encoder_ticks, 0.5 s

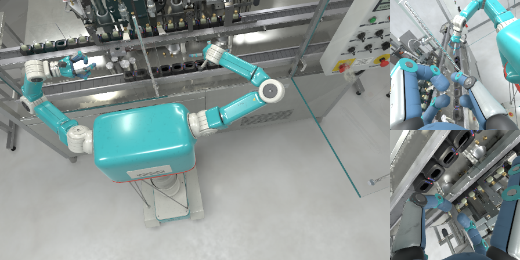R joints 10 118 14 132 -87 60 -124, 410 -363 1147, 66 1 -76, 76 -1 66, 16, tips 0 -16 111, 95 0 110, 0 14 110, -95 0 110. L joints 69 57 10 126 -61 72 -60, 272 144 1362, 14 -96 -22, -95 -19 24, 6, tips 0 0 123, 19 0 91, 0 -20 91, -19 0 91. Torso joints 433. Camera -507 -191 2317, 40 -3 -92, -16 -99 -4
2162,3386,2210,3549,1057,2731,636,16,0,-16,111,95,0,110,0,14,110,-95,0,110,2829,2697,2157,3483,1349,2867,1370,6,0,0,123,19,0,91,0,-20,91,-19,0,91,433

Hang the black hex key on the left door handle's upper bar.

1681,3677,2454,3353,1270,2592,550,18,0,-16,111,96,0,108,0,16,111,-96,0,108,2830,2697,2157,3483,1349,2866,1370,7,0,0,123,20,0,91,0,-20,91,-20,0,91,433
